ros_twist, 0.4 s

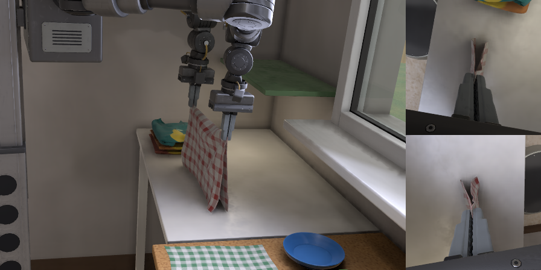R 449 -287 975, -5 0 -100, -100 7 5, 2. L 473 36 975, -6 0 -100, 100 -8 -6, 3. Base. Camera -91 -1375 1386, 38 87 -32, 93 -37 8

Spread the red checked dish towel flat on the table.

right_twist: {linear: {x: -0.100, y: 0.052, z: 0.036}, angular: {x: 0.02, y: 0.14, z: -0.07}}
right_gripper: {position: 0.000}
left_twist: {linear: {x: -0.083, y: 0.049, z: 0.037}, angular: {x: 0.01, y: 0.14, z: -0.07}}
left_gripper: {position: 0.004}
cmd_vel: {linear: {x: 0.000, y: 0.000}, angular: {z: 0.000}}
